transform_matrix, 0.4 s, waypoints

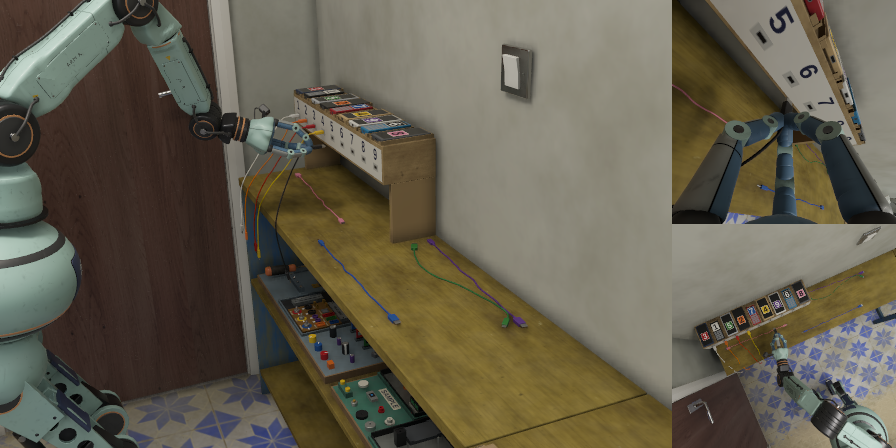R 653 133 944, 90 -28 -34, -10 -88 46, 0, tips 0 -7 147, 6 3 146, -8 6 147. Base. Camera -28 -1540 1460, 38 85 -37, 90 -43 -5
matrix: 0.431 -0.096 0.897 0.653 0.383 -0.881 -0.279 0.133 0.817 0.464 -0.343 0.944; gripper: 0.000; thumb: 0.000 -0.007 0.147; index: 0.006 0.003 0.146; middle: -0.008 0.006 0.147
base: 0.000 0.000 0.000

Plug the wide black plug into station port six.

matrix: 0.430 -0.093 0.898 0.678 0.384 -0.881 -0.275 0.131 0.817 0.463 -0.343 0.937; thumb: 0.000 0.000 0.144; index: -0.002 -0.001 0.142; middle: 0.000 0.000 0.142
